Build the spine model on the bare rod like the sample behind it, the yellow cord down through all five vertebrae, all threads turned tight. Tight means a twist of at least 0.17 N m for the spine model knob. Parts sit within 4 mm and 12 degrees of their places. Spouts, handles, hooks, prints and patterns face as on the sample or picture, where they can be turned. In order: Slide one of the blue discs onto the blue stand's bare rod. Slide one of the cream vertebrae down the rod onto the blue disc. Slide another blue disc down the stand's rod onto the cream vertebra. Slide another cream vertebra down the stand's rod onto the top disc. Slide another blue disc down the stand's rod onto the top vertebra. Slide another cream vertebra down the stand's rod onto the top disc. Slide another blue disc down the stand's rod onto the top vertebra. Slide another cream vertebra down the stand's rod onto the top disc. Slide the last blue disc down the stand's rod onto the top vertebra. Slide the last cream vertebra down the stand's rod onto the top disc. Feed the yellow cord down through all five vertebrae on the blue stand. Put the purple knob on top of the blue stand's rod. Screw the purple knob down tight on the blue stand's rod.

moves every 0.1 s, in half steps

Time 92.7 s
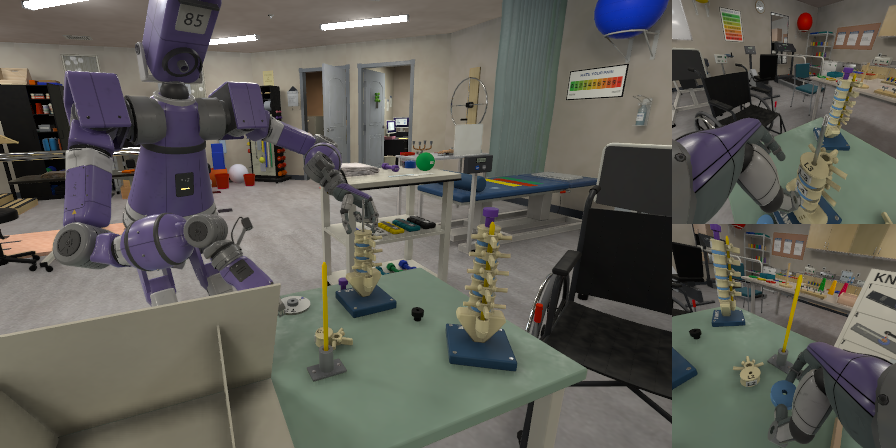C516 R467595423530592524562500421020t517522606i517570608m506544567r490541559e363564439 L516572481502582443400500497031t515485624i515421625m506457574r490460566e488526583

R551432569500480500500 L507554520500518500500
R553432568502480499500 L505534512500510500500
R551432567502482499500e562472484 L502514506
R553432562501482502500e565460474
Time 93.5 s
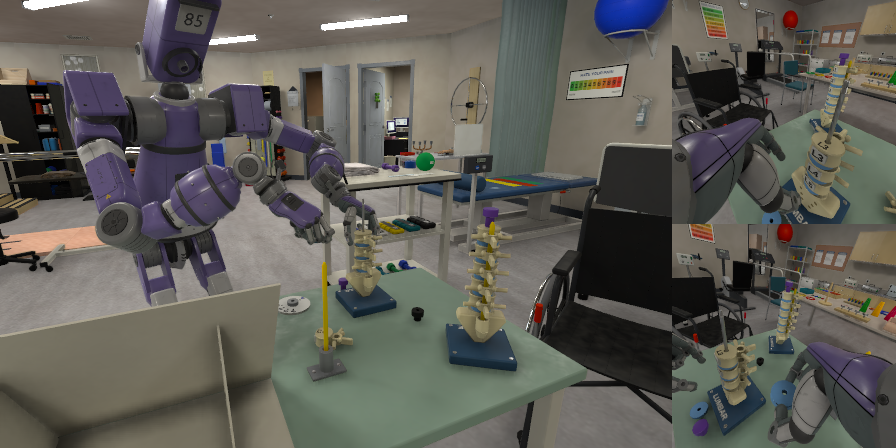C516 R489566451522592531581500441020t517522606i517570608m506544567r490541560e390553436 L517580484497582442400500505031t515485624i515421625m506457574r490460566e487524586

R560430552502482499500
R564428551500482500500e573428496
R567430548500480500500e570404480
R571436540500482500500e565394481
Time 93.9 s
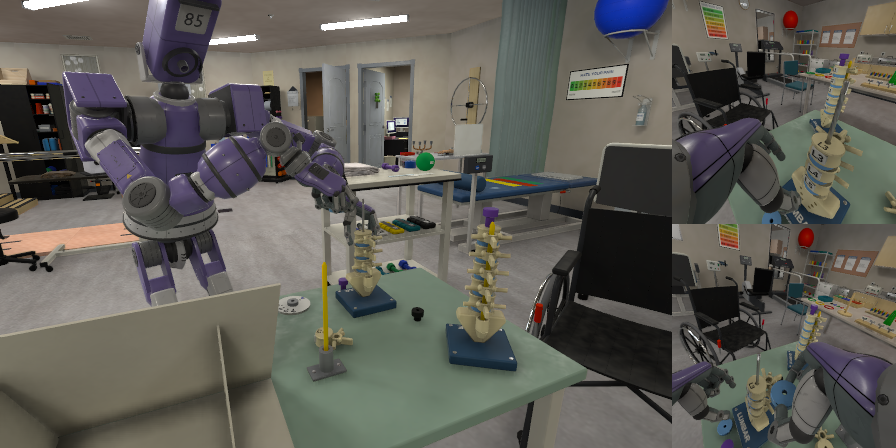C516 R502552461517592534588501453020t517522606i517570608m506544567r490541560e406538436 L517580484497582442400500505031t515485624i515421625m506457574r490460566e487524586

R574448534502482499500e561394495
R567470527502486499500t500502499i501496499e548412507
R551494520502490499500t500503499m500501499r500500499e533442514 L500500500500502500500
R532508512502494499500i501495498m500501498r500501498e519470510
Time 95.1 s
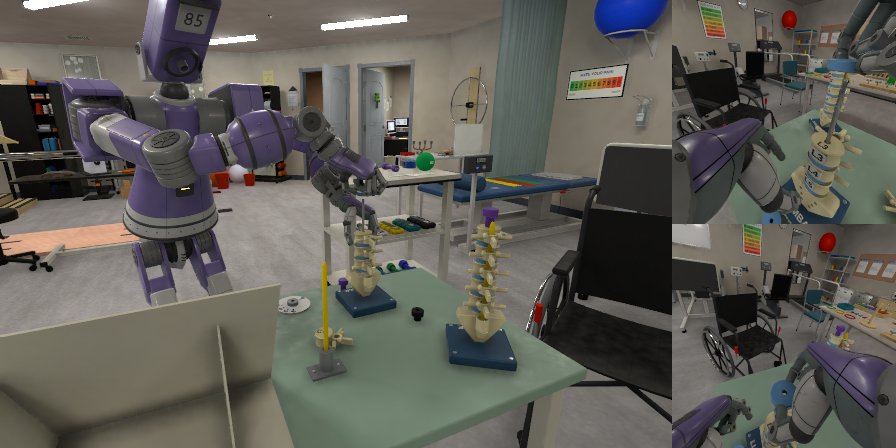C516 R518546469514592537593501464021t517522607i517570607m506544567r490541560e417517437 L517580484497582443400500506031t515485624i515421625m506457574r490460566e487524586

R499508498e496494493
R496516498e495494488
R496520498e494496490
R499520498e496498493
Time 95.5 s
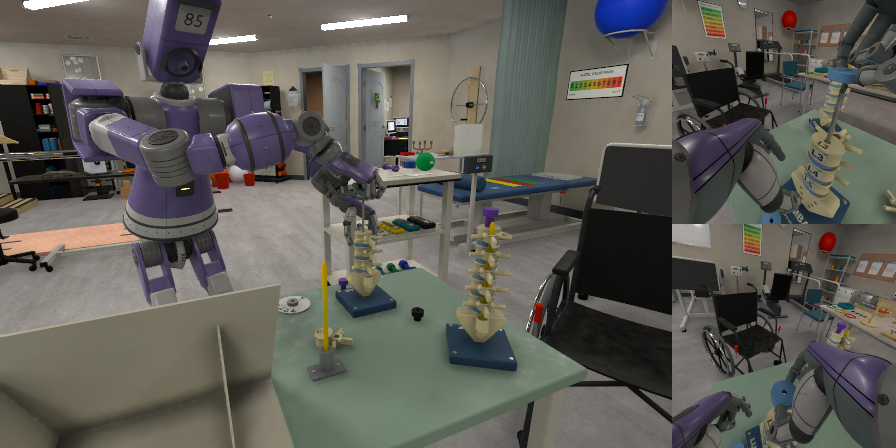C516 R517549468514592537593501464021t517522607i517570607m506544568r490541560e416517435 L517580484497582443400500506031t515485624i515421625m506457574r490460566e487524586

R500528500e496496495
R500542500e496498495
R500558500e497500497
R499572498e498514501
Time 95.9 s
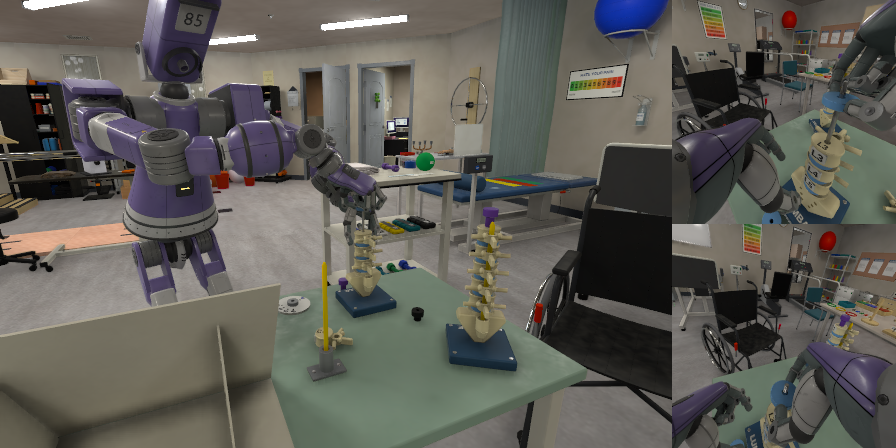C516 R517557469513592537593501464021t517522607i517570607m506544568r490541560e416516435 L517580484497582443400500506031t515485624i515421625m506457574r490460566e487524586

R499566498e497522505
R500552500
R500536500
R500524500
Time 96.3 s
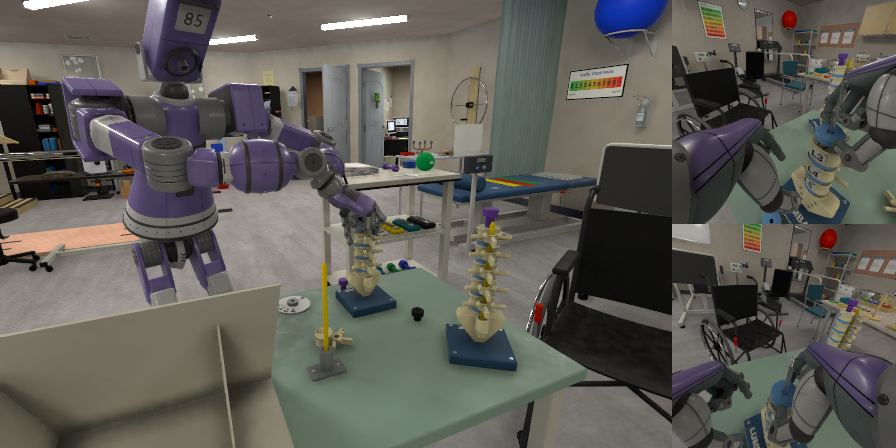C516 R517568468513592537593501464021t517522607i517570607m506544568r490541560e415520436 L517580484497582443400500506031t515485624i515421625m506457574r490460566e487524586

R500512500
R500504500
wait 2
Ri500499500 L500500500
Rt499500500i500500501
Rt500499500i500501500
Rt500498500i500502500
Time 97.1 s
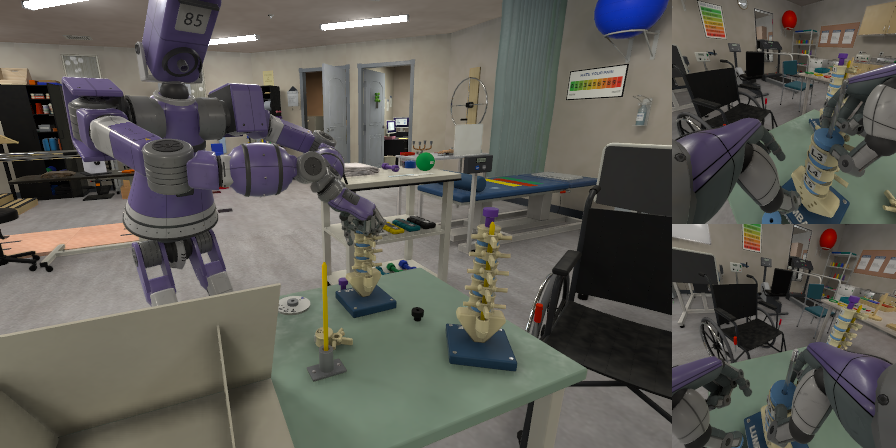C516 R517570468514592537593501464021t518522606i517571608m506544568r490541560e415521436 L517580484497582443400500506031t515485624i515421625m506457574r490460566e487524586

Rt500497500i500502499
Rt499496501i500503500
Rt498496501
Rt498496501
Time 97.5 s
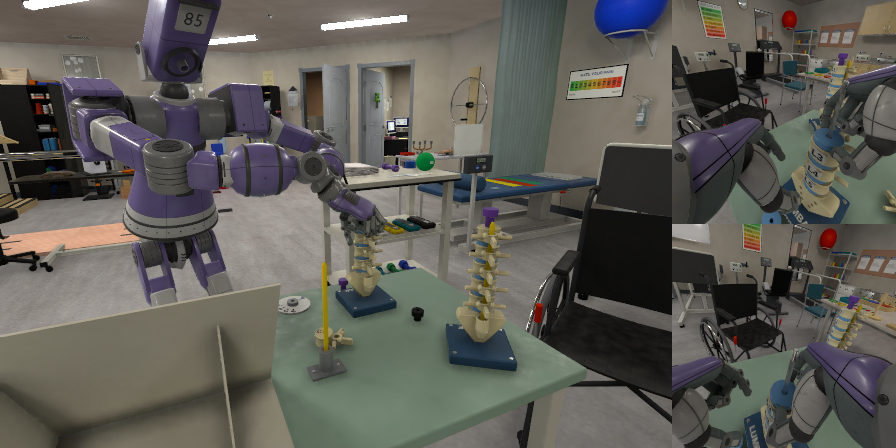C516 R517570468514592537593501464026t518519606i517574607m506544568r490541560e415521436 L517580484497582443400500506031t515485624i515421625m506457574r490460566e487524586

R500492500
R502476499t500499500m500500502r500500502
R495460485t500501500i499501500m500499504r500499504
R486452465m500499505r500499504e486466465
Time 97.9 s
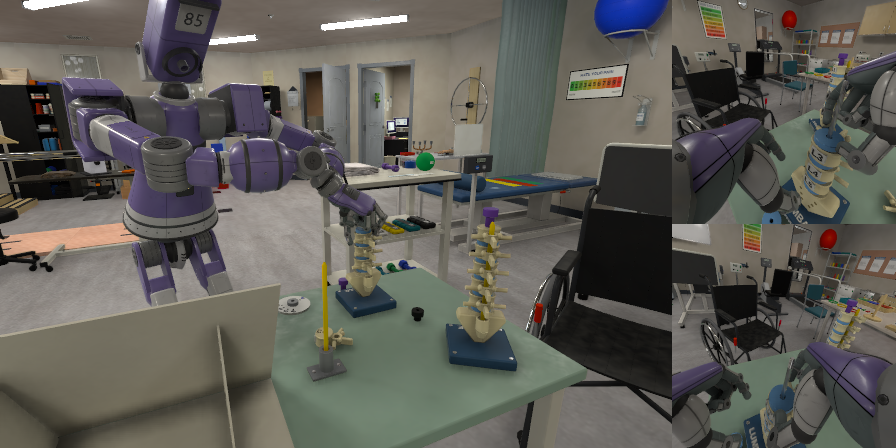C516 R517566467513592537593501464028t516517607i517575607m506544570r490541562e415519435 L517580484497582443400500506031t515485624i515421625m506457574r490460566e487524586

R483454452m500500504r500499503e481464459
R485464455r500500502
R489480472t500501499
R495492488m500500501
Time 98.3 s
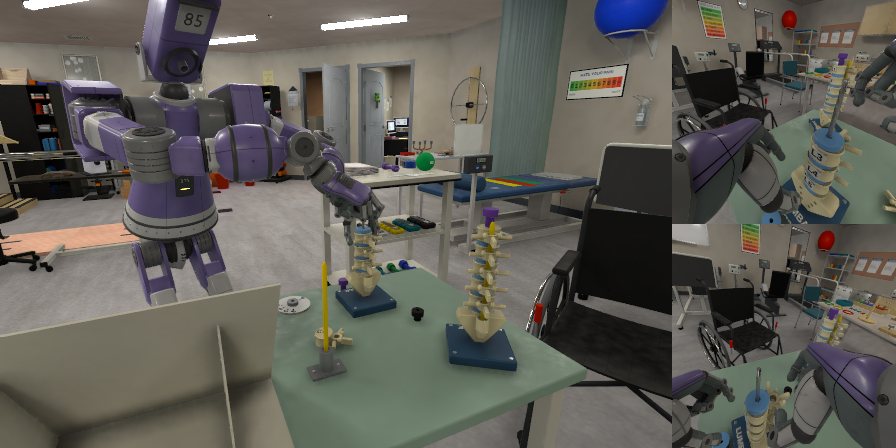C516 R513558459514592537593501464027t516518607i516576608m506544573r490540565e411514428 L517580484497582443400500506031t515485624i515421625m506457574r490460566e487524586

hold
hold
hold
R497480497500502500500
R489462491502504499500 L500498500500498500500
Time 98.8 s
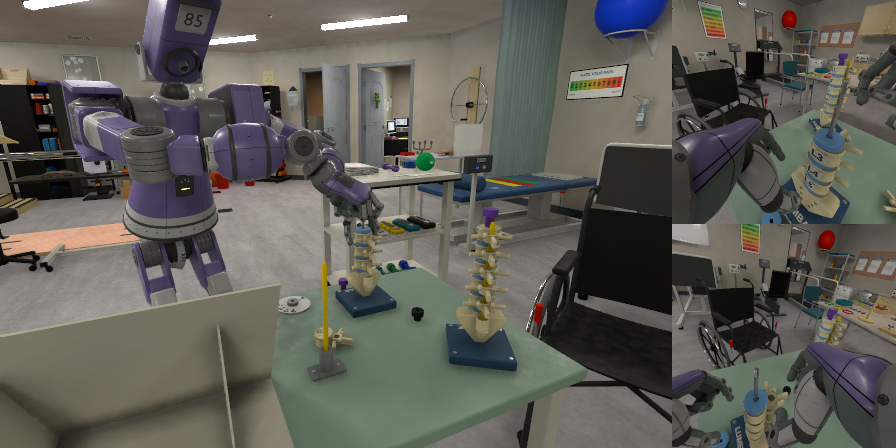C516 R513557458514592537593501463026t516519606i516576608m506544574r490540566e411514428 L517580484497582443400500506031t515485624i515421625m506457574r490460566e487524586

R471448472503508497500 L497480503500494500500
R447452453506512498500 L491466508500490500500e507476502
R431456435507514496500 L477466517500486500500
R423470429509512495500e416494438 L460478518500484500500
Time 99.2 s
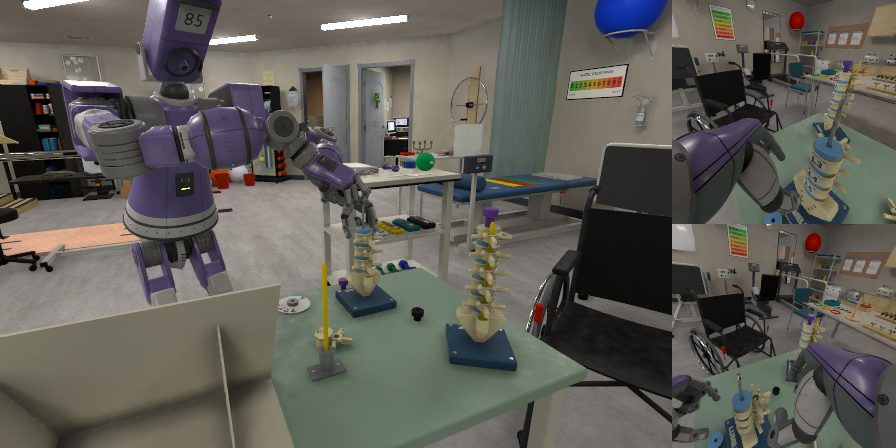C516 R504546450519590539590500456027t516519606i516576608m506544574r490540566e401511418 L515575485501582442400500499031t515485624i515421625m506457574r490460566e488520587

R419480427509512495500e408498442 L442504494501478502500
R419482427507512496500 L434524462501474502500
R418488423507514496500 L430538431500470500500
R418490423507514496500 L439536413502468499500e456650372
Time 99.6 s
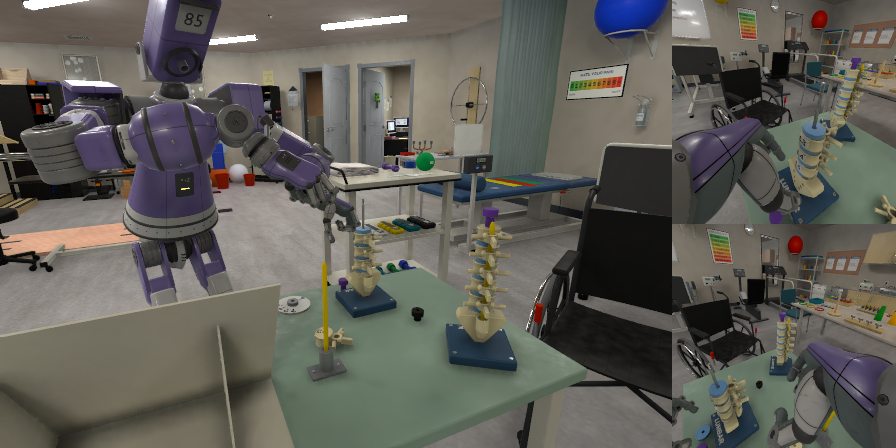C516 R488542434526587541585499448027t516519606i516576608m506544574r490540566e381511407 L503578480510582443402500482031t515485624i515421625m506457574r490460566e483540577

R417492421507514496500 L443536402500466500500e451626350
R420492424507512496500 L450534398500468500500e448594347
R421494428507512496500 L454534397500468500500e443570349
R426496432507512496500 L459534396500468500500e440546352
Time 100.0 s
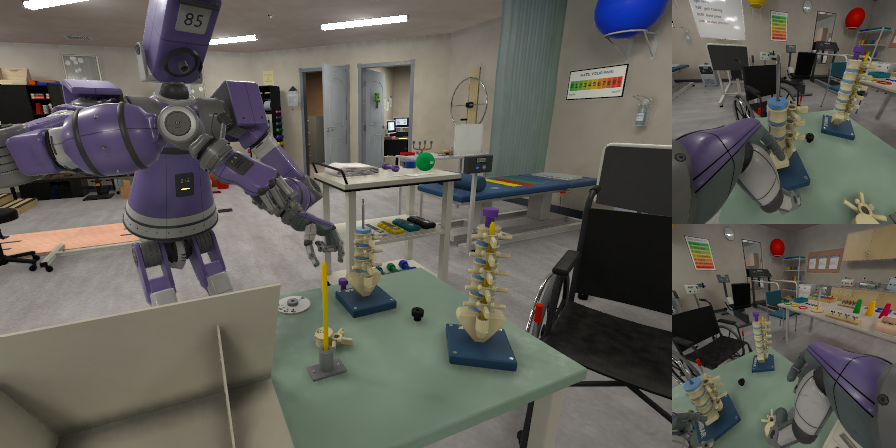C516 R470541419533584543580499440027t516519606i516576608m506544574r490540566e360511402 L493585459523582448409500459031t515485624i515421625m506457574r490460566e473561546

R443494446505510496500 L464536396500468500500e438526359
R459496461503506497500 L469540395500468500500e434510361
R479500481503502500500 L477544402500470500500e438494372
L483546409500470500500
